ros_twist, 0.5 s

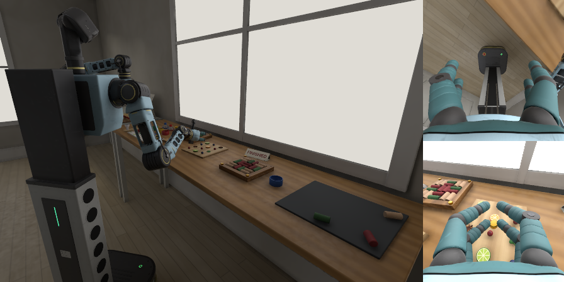R 555 -381 904, 90 -32 -31, -33 -94 0, 10, tips 19 -13 131, 19 13 131, -19 14 131, -19 -13 131. L 369 -8 1122, 0 0 -100, 0 -100 0, 112, tips 19 66 131, 19 -66 131, -19 -66 131, -19 66 131. Base. Camera -737 -724 1283, 93 20 -29, 21 -98 0

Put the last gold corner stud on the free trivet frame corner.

right_twist: {linear: {x: -0.106, y: -0.211, z: 0.000}, angular: {x: 0.00, y: 0.00, z: -0.30}}
right_gripper: {position: 0.010}
right_thumb: {thumb_x: 0.000, thumb_y: 0.000, thumb_z: 0.000}
right_index: {index_x: 0.000, index_y: 0.000, index_z: 0.000}
right_middle: {middle_x: 0.000, middle_y: 0.000, middle_z: 0.000}
right_ring: {ring_x: 0.000, ring_y: 0.000, ring_z: 0.000}
left_twist: {linear: {x: 0.000, y: -0.001, z: 0.000}, angular: {x: 0.00, y: 0.00, z: 0.00}}
left_gripper: {position: 0.112}
left_thumb: {thumb_x: 0.000, thumb_y: 0.000, thumb_z: 0.000}
left_index: {index_x: 0.000, index_y: 0.000, index_z: 0.000}
left_middle: {middle_x: 0.000, middle_y: 0.000, middle_z: 0.000}
left_ring: {ring_x: 0.000, ring_y: 0.000, ring_z: 0.000}
cmd_vel: {linear: {x: 0.000, y: 0.000}, angular: {z: 0.000}}
